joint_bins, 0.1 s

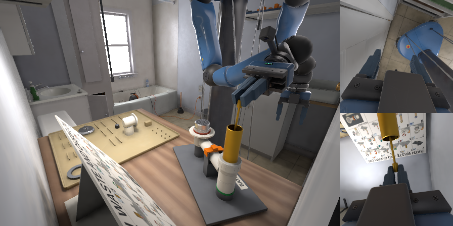R joints -26 16 101 -65 -95 -117, 581 -194 1158, 49 -76 -42, 84 54 0, 11. L joints -15 -22 130 0 -101 -25, 307 155 971, 12 -3 -99, -64 -77 -5, 70. Torso joints 816. Base. Camera 925 -356 1268, -92 0 -39, 0 100 -1

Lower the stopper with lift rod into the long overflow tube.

128 125 124 128 131 134 1 128 127 129 128 128 128 190 128 128 128 128
